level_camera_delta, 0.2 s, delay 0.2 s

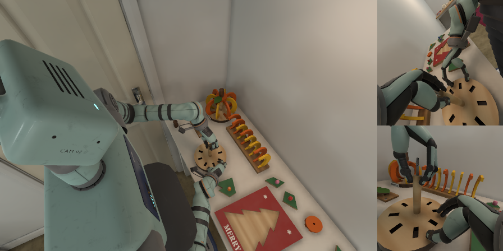R 35 901 422, -18 78 59, 90 -11 42, 42, tips 13 12 104, 18 66 105, 3 66 105. L 18 823 482, 0 100 1, -78 -1 63, 11, tips 14 -27 104, 20 -50 105, 5 -51 105. Base. Camera 936, -8 80 59, 100 10 0

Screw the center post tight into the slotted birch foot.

R500506499499500500503t494497500m500500501 L502500501499610500489t500489497i499504499m500506498 B500500500
